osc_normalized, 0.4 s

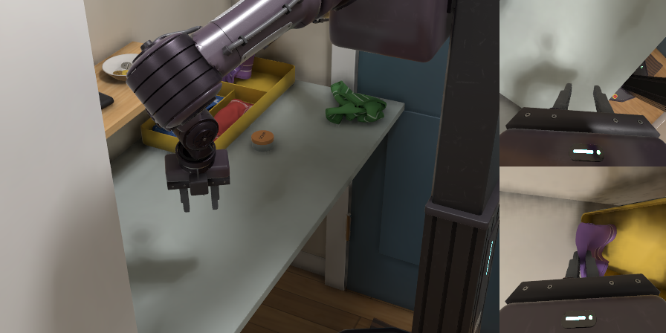R 647 -492 126, 70 -9 -70, -71 0 -71, 10. L 325 232 163, 15 -22 -97, -82 -57 0, 42. Base. Camera -323 1167 995, 42 -72 -55, -88 -48 -3

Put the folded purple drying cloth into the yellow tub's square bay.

[-0.004, 0.001, -0.122, 0.000, 0.000, 0.000, 0.84, 0.000, 0.000, 0.000, 0.000, 0.000, 0.000, 0.24, 0.000, 0.000, 0.000]
